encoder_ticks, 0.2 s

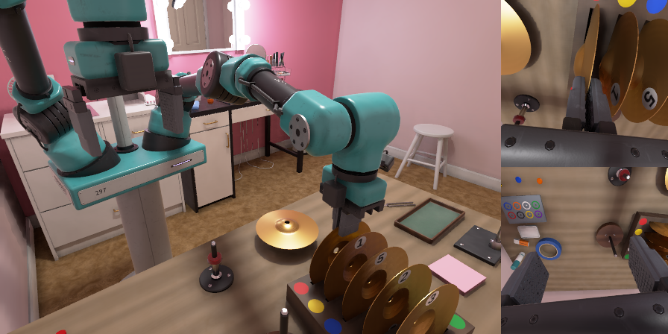R joints -13 34 78 -20 74 20, 682 -222 357, 0 0 -100, 0 100 0, 94. L joints -17 77 29 -19 81 -86, 843 51 152, 0 -1 -100, 96 -29 1, 5. Camera 1029 -353 471, -65 62 -44, 69 72 -2
1895,2438,2937,1816,2884,2279,94,1856,2921,2373,1830,2969,1072,5

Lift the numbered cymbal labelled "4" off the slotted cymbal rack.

1895,2438,2937,1816,2884,2279,94,1856,2918,2378,1829,2965,1073,2
